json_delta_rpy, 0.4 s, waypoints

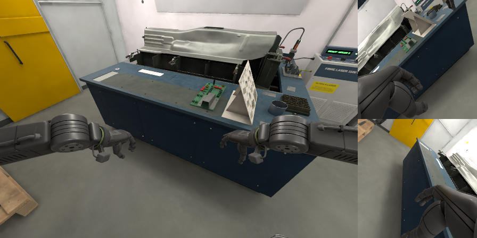R 425 -187 935, 0 0 -100, 87 50 0, 66, tips 12 0 104, 20 78 106, 5 78 105, -9 34 55, -18 32 50. L 425 182 937, 0 0 -100, -87 50 0, 24, tips 12 -21 104, 19 -58 106, 6 -58 106, -8 -33 55, -18 -32 50. Base. Head 0 40. Camera 136 -1 1333, 76 0 -64, 0 -100 0

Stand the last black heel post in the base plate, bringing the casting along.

{"right": {"position": {"x": 0.6, "y": 0.5, "z": -0.1}, "rotation": {"roll": -0.1, "pitch": 0.0, "yaw": 0.0}, "grip": 0.81, "thumb": {"thumb_x": 0.1, "thumb_y": 0.5, "thumb_z": -0.1}, "index": {"index_x": 0.0, "index_y": 0.1, "index_z": 0.0}, "middle": {"middle_x": 0.0, "middle_y": 0.1, "middle_z": 0.0}, "ring": {"ring_x": -0.1, "ring_y": -0.2, "ring_z": -0.6}, "little": {"little_x": 0.3, "little_y": 0.0, "little_z": 0.1}}, "left": {"position": {"x": 0.6, "y": 0.5, "z": -0.4}, "rotation": {"roll": -0.1, "pitch": 0.0, "yaw": 0.0}, "grip": 0.30, "thumb": {"thumb_x": 0.1, "thumb_y": 0.2, "thumb_z": 0.0}, "index": {"index_x": 0.0, "index_y": -0.1, "index_z": 0.0}, "middle": {"middle_x": 0.0, "middle_y": -0.1, "middle_z": 0.0}, "ring": {"ring_x": 0.0, "ring_y": 0.0, "ring_z": 0.1}, "little": {"little_x": 0.5, "little_y": -0.1, "little_z": -0.5}}, "base": {"forward": 72.4, "left": 71.2, "turn_left": -3.8}, "head": {"pan": 0.1, "tilt": 0.0}}
